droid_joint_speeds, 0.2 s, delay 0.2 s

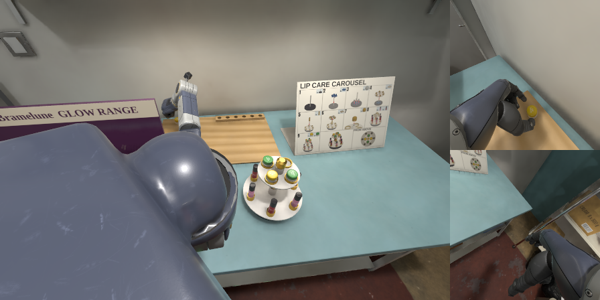R joints -32 43 20 113 -23 -115 -5, 479 -115 199, 0 0 -100, 100 0 0, 96, tips 15 -12 123, 21 106 124, 4 106 125, -13 107 122, -28 104 102. L joints 74 60 0 38 -28 -64 83, 211 885 78, 27 35 -90, 79 -61 1, 26, tips 15 -19 124, 15 -75 126, 6 -44 74, -10 -41 66, -22 -39 59. Torso joints 565. Base. Head 63 45. Camera 69 76 609, 32 63 -71, 89 -45 0

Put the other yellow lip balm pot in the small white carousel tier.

[0.00, 0.00, 0.00, 0.00, 0.00, 0.00, 0.00, 0.00, 0.000, 0.000, 0.000, 0.000, 0.000, 0.000, 0.000, 0.000, 0.000, 0.000, 0.000, 0.000, 0.000, 0.000, 0.000, 0.00, 0.03, 0.01, -0.06, -0.01, 0.01, 0.05, 0.73, 0.000, 0.000, 0.000, 0.000, 0.000, 0.000, 0.000, 0.000, 0.000, 0.000, 0.000, 0.000, 0.000, 0.000, 0.000, 0.000, 0.000, 0.000, 0.00, 0.00, 0.00]
